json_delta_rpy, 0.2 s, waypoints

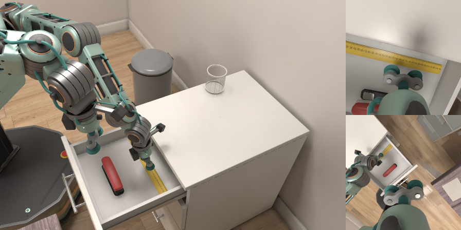R 602 -192 431, 5 10 -99, 29 -95 -8, 40. L 642 32 67, 10 9 -99, 71 -71 1, 40. Camera 903 -611 1027, -18 67 -72, 96 29 3

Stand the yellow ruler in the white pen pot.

{"right": {"position": {"x": 0.1, "y": 0.1, "z": 0.0}}, "left": {"position": {"x": 5.2, "y": 3.2, "z": -22.2}}}
